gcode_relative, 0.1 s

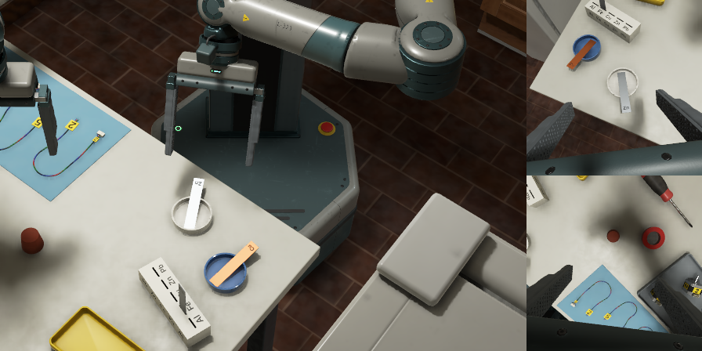R 561 -432 213, 0 0 -100, 0 -100 0, 128. L 495 -118 109, 51 -9 -85, -16 -99 1, 128. Camera 1414 -119 1309, -59 6 -81, 4 100 5

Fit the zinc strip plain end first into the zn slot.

T2 G91 G1 X-1.7 Y-3.0 Z-1.8 A0.0 B-0.3 C0.0 S128.0
